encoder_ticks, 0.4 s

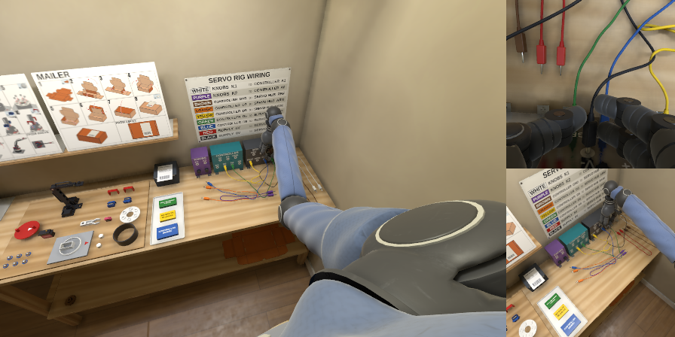R joints 34 16 27 65 -15 -102 -87, 853 -651 101, 0 0 -100, 33 94 0, 8, tips 0 -16 177, 15 12 178, -15 18 179. Torso joints 926. Base. Head -34 45. Camera 126 -53 944, 59 -39 -71, -55 -83 0
2432,2226,2354,2786,1880,893,1056,8,0,-16,177,15,12,178,-15,18,179,926,0,0,2048,1666,2559

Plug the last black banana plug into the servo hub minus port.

2434,2228,2353,2782,1881,895,1057,5,0,-16,176,15,4,178,-15,18,178,926,0,0,2048,1667,2559
